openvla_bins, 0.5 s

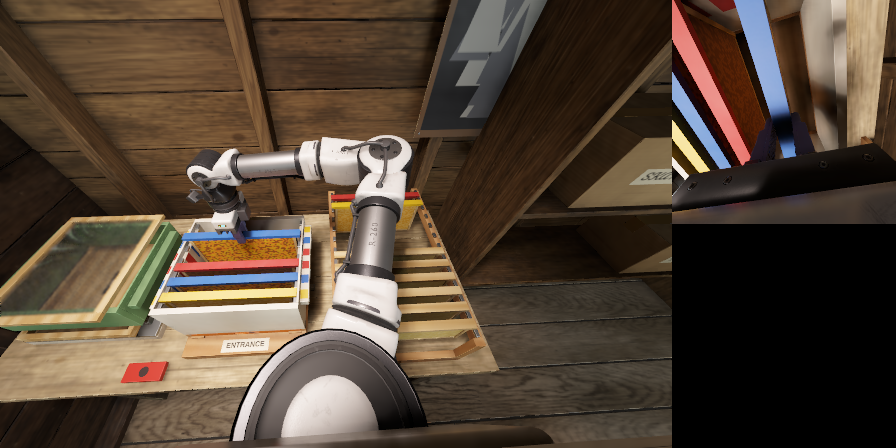R -268 32 640, 0 66 75, -4 -75 66, 21. Base. Camera 731, 0 -66 -76

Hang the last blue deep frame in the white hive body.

128 133 134 130 127 127 1 128 128 128
